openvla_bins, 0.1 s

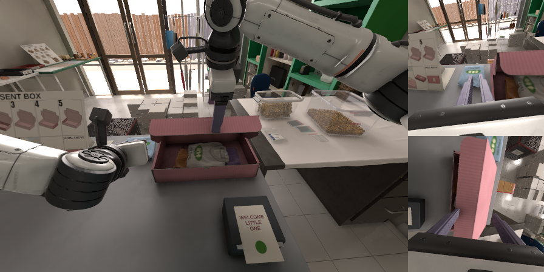R 31 -67 447, -2 53 85, -6 -85 53, 100. L -222 25 447, -24 -13 96, 96 -15 22, 18. Base. Head -6 36. Camera 1245, 0 -81 -59

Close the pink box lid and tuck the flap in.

128 132 129 128 128 128 200 128 124 130 123 132 129 37 128 128 128 128 128
